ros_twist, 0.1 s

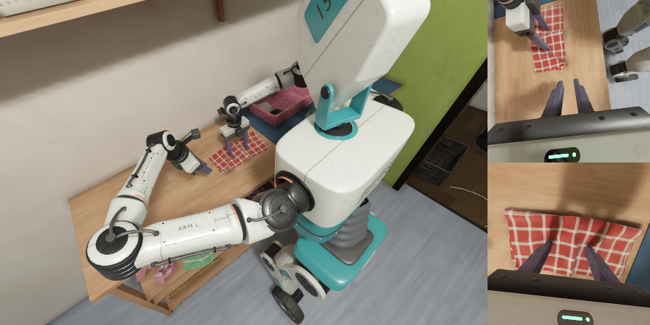R 509 -3 14, 1 0 -100, -10 -99 0, 80. L 422 218 141, 11 -43 -89, -99 3 -14, 24. Base. Camera -118 419 773, 54 -38 -75, -66 -75 -9

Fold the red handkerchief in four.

right_twist: {linear: {x: 0.000, y: 0.000, z: 0.000}, angular: {x: 0.00, y: 0.00, z: 0.00}}
right_gripper: {position: 0.080}
left_twist: {linear: {x: 0.000, y: 0.000, z: 0.000}, angular: {x: 0.00, y: 0.00, z: 0.00}}
left_gripper: {position: 0.024}
cmd_vel: {linear: {x: 0.000, y: 0.000}, angular: {z: 0.00}}
